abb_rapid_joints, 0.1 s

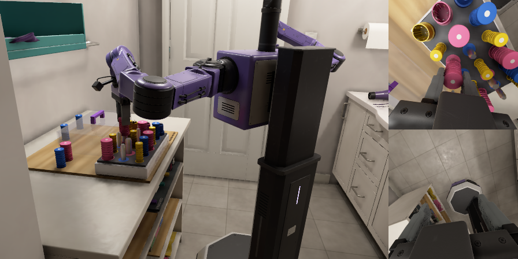R joints 156 89 54 123 46 151 -148, 353 -371 1062, 0 0 -100, -83 -55 0, 94. L joints 95 121 94 136 -44 -121 -37, 273 453 937, 0 0 -100, -100 7 0, 35. Torso joints 691. Camera -654 828 1266, 75 -56 -34, -59 -81 4
T_ROB_R: MoveAbsJ [156.2,89.0,53.8,123.4,45.5,151.4,-148.4], vmax, fine, tool0;
T_ROB_R: g_MoveTo 94.0;
T_ROB_L: MoveAbsJ [95.2,121.3,94.2,135.9,-43.9,-121.3,-37.3], vmax, fine, tool0;
T_ROB_L: g_MoveTo 34.7;
Set_torso [690.7];

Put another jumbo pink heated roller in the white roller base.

T_ROB_L: MoveAbsJ [96.2,121.8,89.2,136.4,-49.6,-117.4,-39.8], vmax, fine, tool0;
T_ROB_L: g_MoveTo 26.9;
